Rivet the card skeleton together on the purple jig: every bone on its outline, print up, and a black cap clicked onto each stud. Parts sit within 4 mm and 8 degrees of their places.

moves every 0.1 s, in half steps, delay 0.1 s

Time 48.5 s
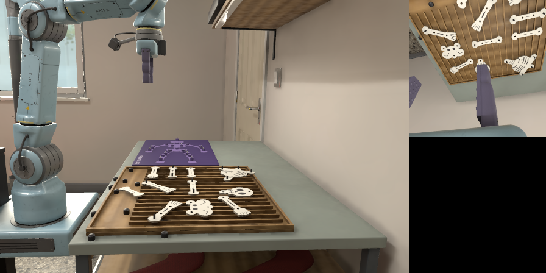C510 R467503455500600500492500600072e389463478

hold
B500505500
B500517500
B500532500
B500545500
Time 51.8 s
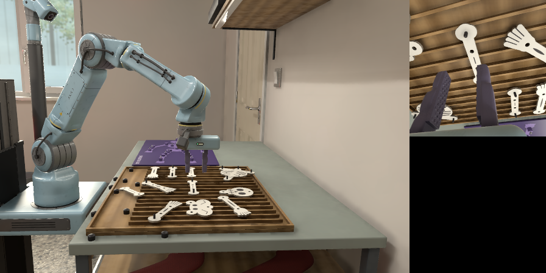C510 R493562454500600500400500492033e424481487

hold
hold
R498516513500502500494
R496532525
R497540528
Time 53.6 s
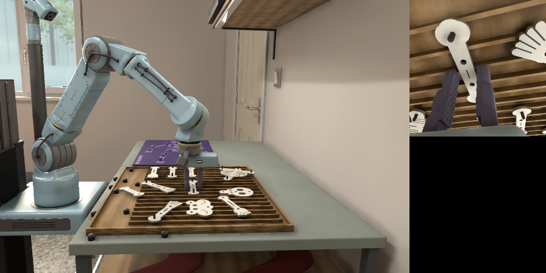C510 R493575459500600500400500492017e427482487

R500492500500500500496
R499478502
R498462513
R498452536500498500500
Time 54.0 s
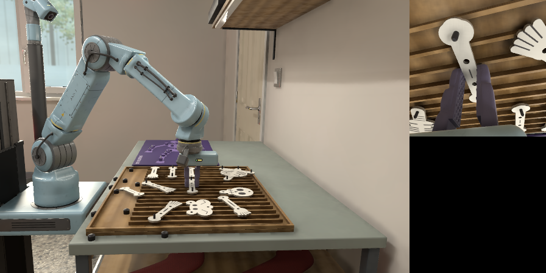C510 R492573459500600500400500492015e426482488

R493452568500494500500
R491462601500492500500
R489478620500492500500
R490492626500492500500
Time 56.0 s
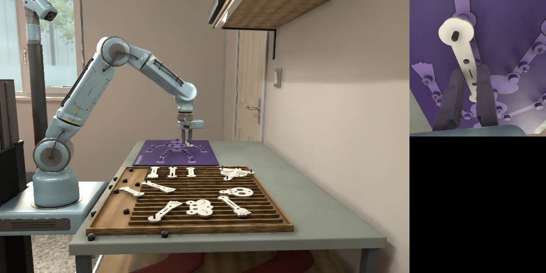C510 R482567571500600500406500465015e422477530

hold
hold
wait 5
R498502499
R498506499
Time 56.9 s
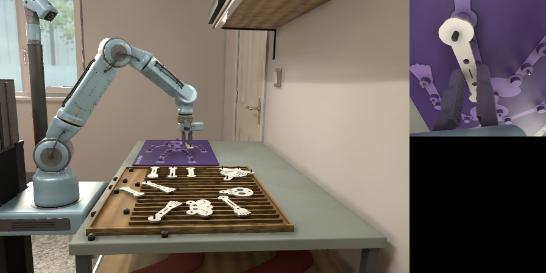C510 R482569571500600500406500465015e423477531

R498510499
R498512499502502501500
R497512500
R499512502
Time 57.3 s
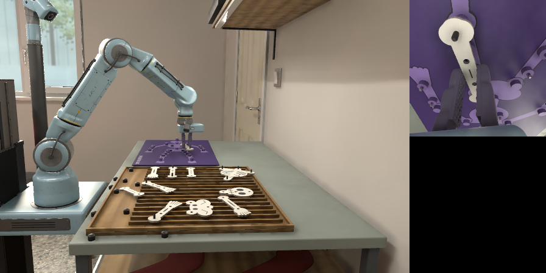C510 R482570571500600500406500465015e423478531

R499512502
R500510500
R500510500
R500512500
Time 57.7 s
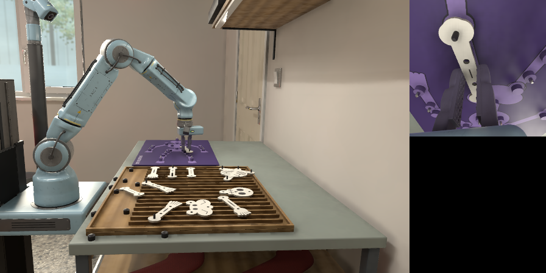C510 R481573571500600501406500465015e424478531

R500510500
R500506500
hold
hold
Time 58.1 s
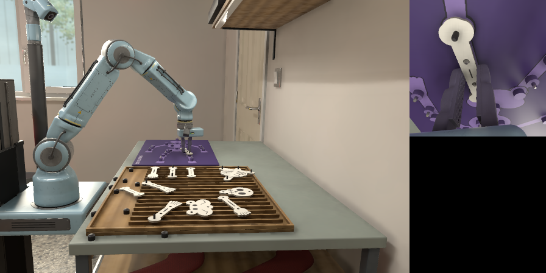C510 R482575571500600500406500465015e425479531

hold
R500502500499500502518
hold
hold
hold
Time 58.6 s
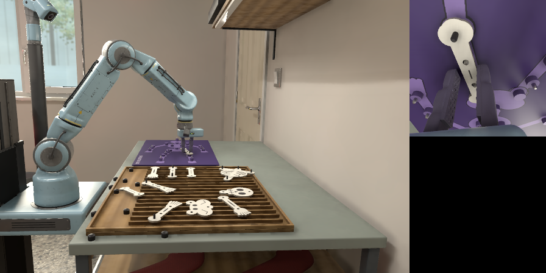C510 R482575571499600500406499465027e425479532

R500498500
R498498499
R497496498
R498486499
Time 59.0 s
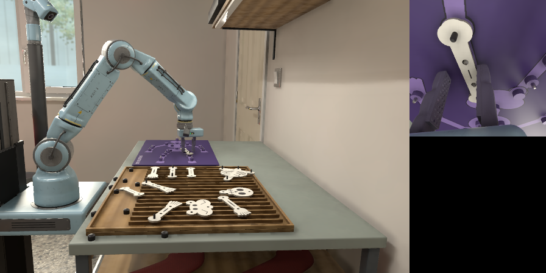C510 R481575571499600500406499465033e425479532

R498472499
R497458480500502500500
R497448455500504500500
R495454418500508500500
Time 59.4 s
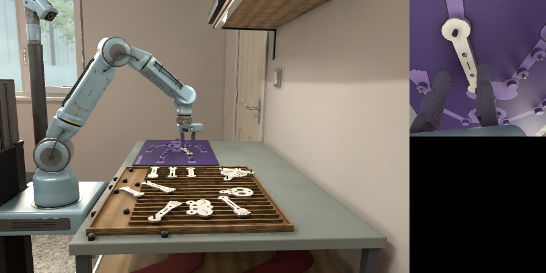C510 R481568568499600500406499466033e422477530

R492472388500510500500
R489486369500512500500
R488494368500514500500
R489498366500514500500
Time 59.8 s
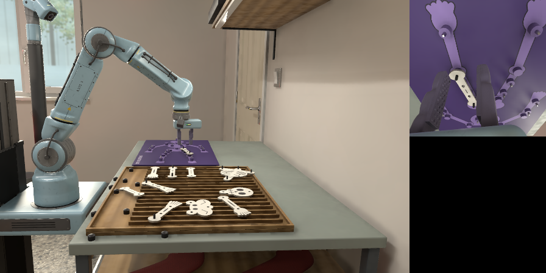C510 R479562544500600500403500474033e413471520

R491500367500514500500
R491500367500514500500
R491500367500514500500
R491500373500512500500
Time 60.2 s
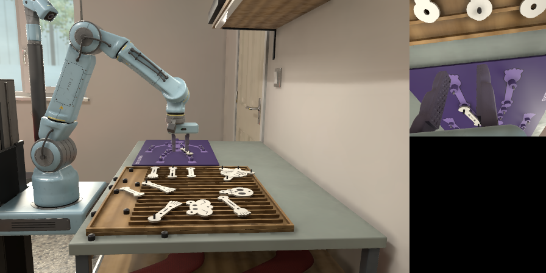C510 R477562515500600501401500484033e407469511

R491500380498510499500
R491502403498508499500
R494504432499506502500
R498504463
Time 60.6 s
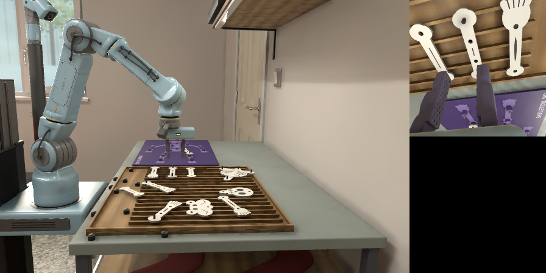C510 R475562491500600500400500491033e406468505

R500502487
hold
R500500500
R500502500500500500494
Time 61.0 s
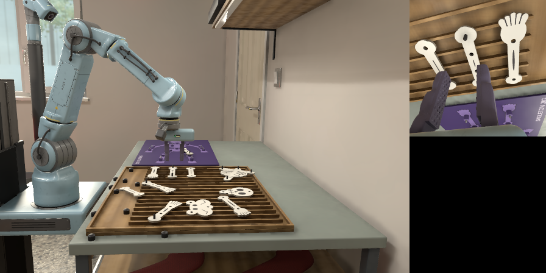C510 R475563488500600500400500492033e407469503

R500512510
R497526523
R497536528e513504512
R497538523
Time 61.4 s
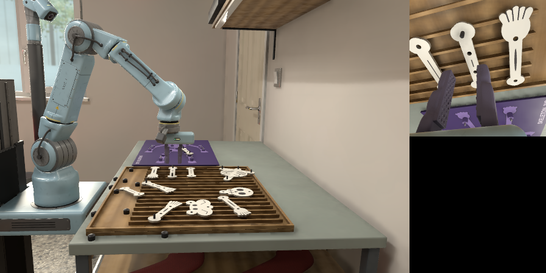C510 R475566491499600500400499492027e408469503

R499534514
R501528506
R500520503
R500514500
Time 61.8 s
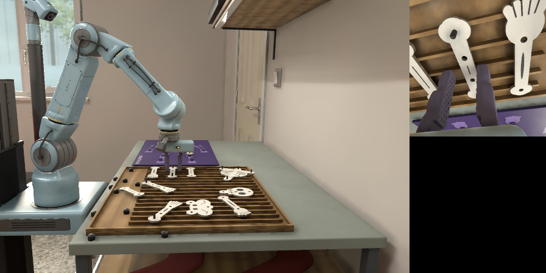C510 R475573494499600500400499492027e411471504

R498506499
R500502500
hold
hold
R500500500498500499485
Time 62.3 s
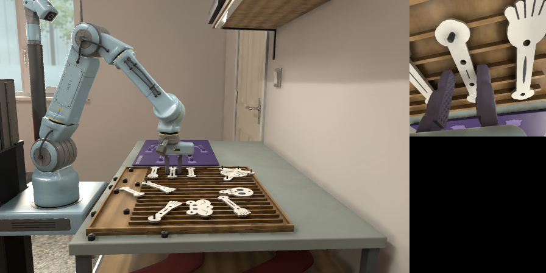C510 R475575494500600500400500492027e412471504

hold
hold
hold
hold
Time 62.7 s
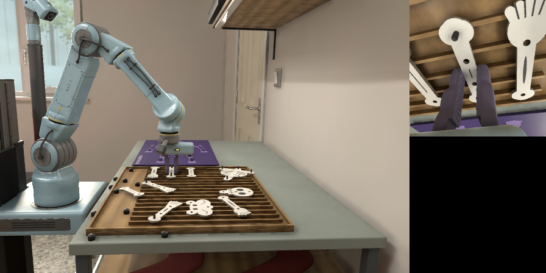C510 R475575494500600499400500492015e412471505

R500490500500500500496
R500476500
R498462513
R495454534502504501500
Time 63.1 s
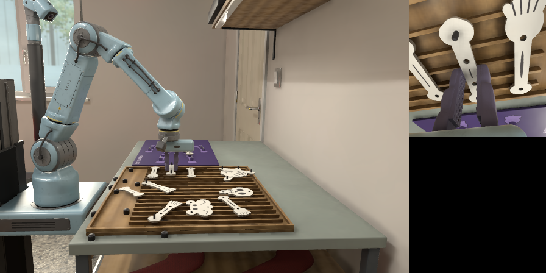C510 R474571494500600499400500492015e411470505

R488456566502508501500
R483466595500510500500
R481478614500510500500
R480490618500512500500
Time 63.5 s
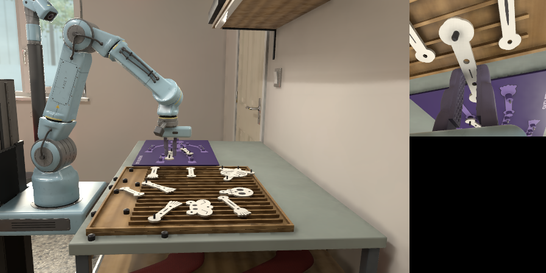C510 R472563510500600500400500498015e403467510

R482496617500512500500
R480498618500512500500
R481500621502514501500
R479502620502514501500
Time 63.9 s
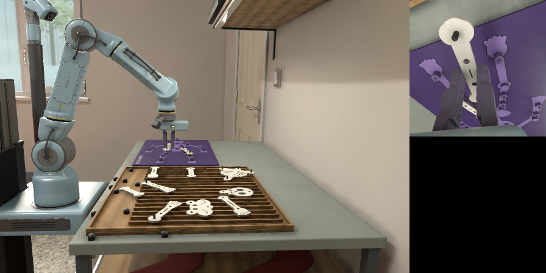C510 R467562536500600500400500507015e400466517

R480506618500512500500
R482512617501512498500
R484522601501510498500
R487528576500508500500
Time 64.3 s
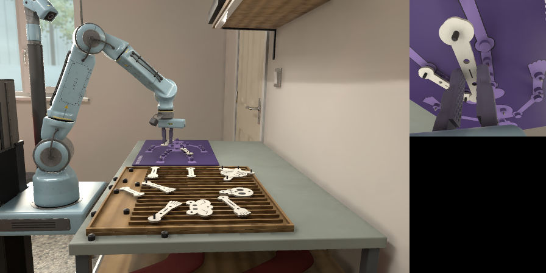C510 R463564561500600500401500516015e403468524

R492532550502506501500
R497532523
R498522506
hold
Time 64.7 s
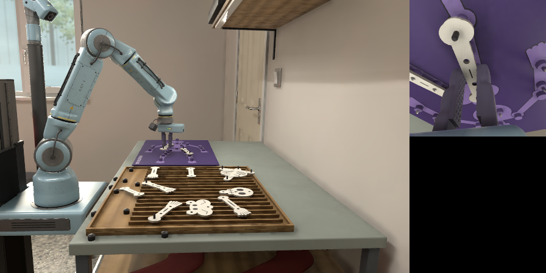C510 R461570570500600500402500520015e408470530

hold
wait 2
R500502500
R500508500498500499500
R500510500
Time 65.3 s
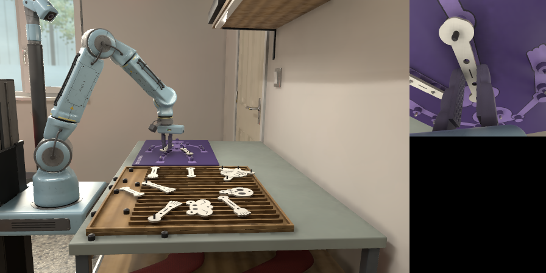C510 R461571570500600500402500520015e409471530

R500510500
R500512500
R502512501
R500510500
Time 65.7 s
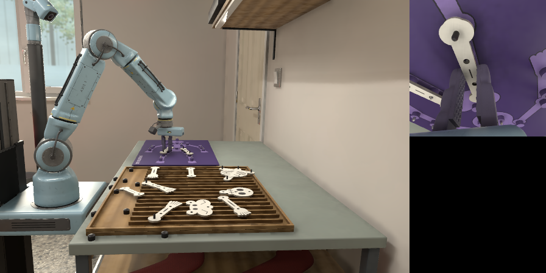C510 R461574570500600500402500520015e410471531

R500506500
hold
hold
R500500500500500500521
hold
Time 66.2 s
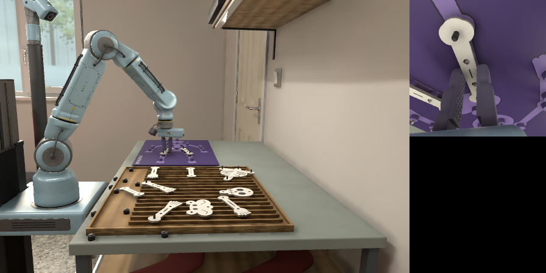C510 R461575570500600500402500520015e411472531

hold
hold
hold
R500500500
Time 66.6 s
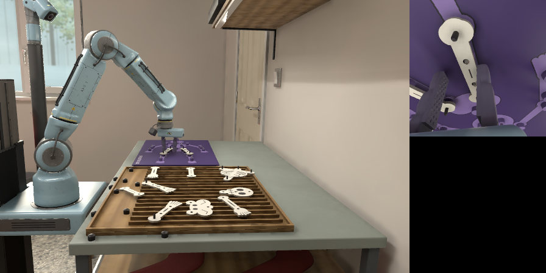C510 R461575570500600500402500520036e411472531

R497498500
R497488500
R497474500
R507462488500502500500
R520450467
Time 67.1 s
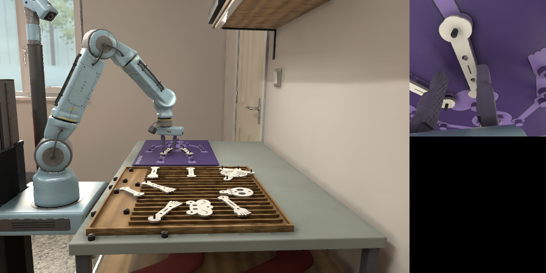C510 R461572570500600500402500520036e409471530

R539454439500504500500
R555468411500506500500
R564484396500506500500
R566492390500506500500
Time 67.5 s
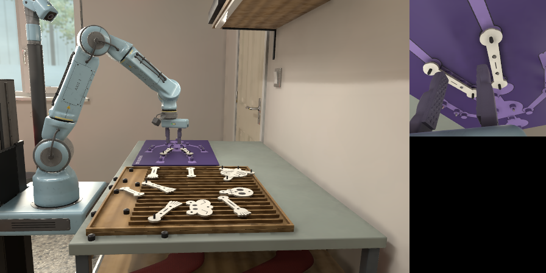C510 R469563558500600500403500523036e407469525

R568498391500506500500
R569500389500506500500
R569502389500508500500
R569500389500508500500
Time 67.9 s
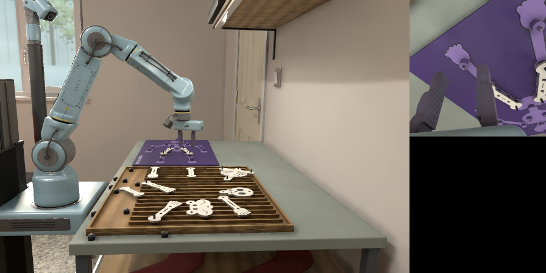C510 R483562534500600500404500527036e413471518

R568500391500506500500
R566500390500506500500
R568500391500506500500
R568500391500506500500
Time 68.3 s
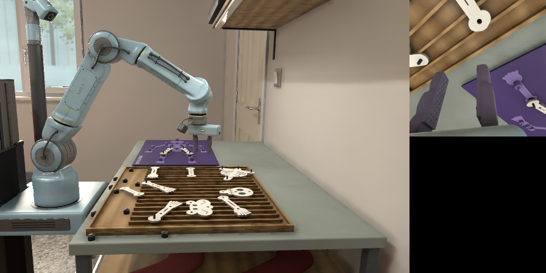C510 R498562510500600500405500532036e424476509

R564500396501506498500
R561500400500506497500
R549502419498504499500
R535506444
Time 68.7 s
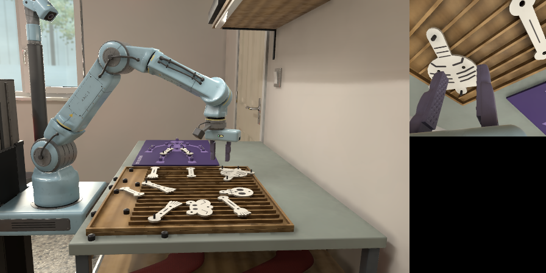C510 R512562487500600501407500536036e435485499

R521506469500502500500
R508502486
hold
hold
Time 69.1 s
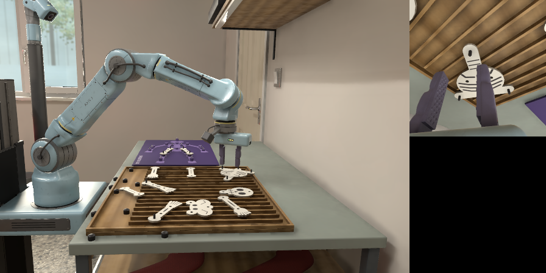C510 R518563479500600501407500537036e440490495

hold
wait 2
R500500503
hold
hold
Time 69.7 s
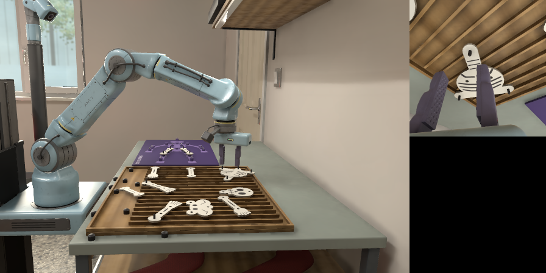C510 R518563479500600501407500538036e440490496

hold
R503516512500500500497
R508532526
R509540527
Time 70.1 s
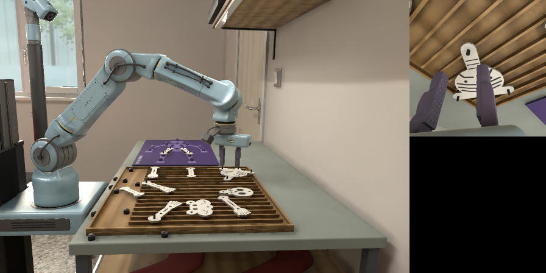C510 R518565481500600501407500538034e440490496

R505538519
R503534510
R502526504
R502518501
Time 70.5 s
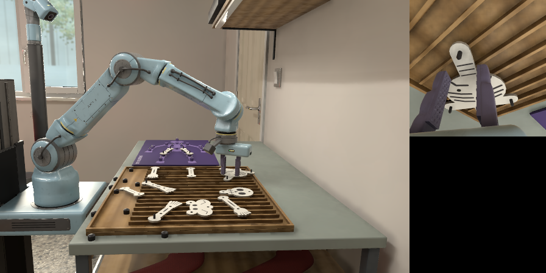C510 R519573485500600501407500538033e443492497

R500512500
R500506500
hold
hold
